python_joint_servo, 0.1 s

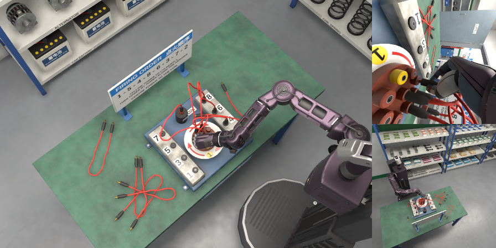R joints 89 10 -108 92 25 -56 31, 592 89 139, 68 -30 -67, 42 91 1, 3, tips 12 29 103, 13 50 105, 6 38 53, -9 36 47, -18 35 43. Torso joints 653. Base. Camera 316 610 1744, 20 -32 -93, -83 -56 1
arm.servo_j([1.554, 0.181, -1.891, 1.607, 0.433, -0.978, 0.540])
arm.gripper.move(0.003)
arm.move_thumb(0.012, 0.029, 0.103)
arm.move_index(0.013, 0.050, 0.105)
arm.move_middle(0.006, 0.038, 0.053)
arm.move_ring(-0.009, 0.036, 0.047)
arm.move_little(-0.018, 0.035, 0.043)
torso.move(0.653)
base.move(0.000, 0.000, 0.000)

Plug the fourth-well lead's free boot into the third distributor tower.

arm.servo_j([1.538, 0.193, -1.889, 1.587, 0.467, -0.936, 0.528])
arm.gripper.move(0.000)
arm.move_thumb(0.015, 0.050, 0.095)
arm.move_index(0.017, 0.028, 0.094)
arm.move_ring(-0.009, 0.036, 0.046)
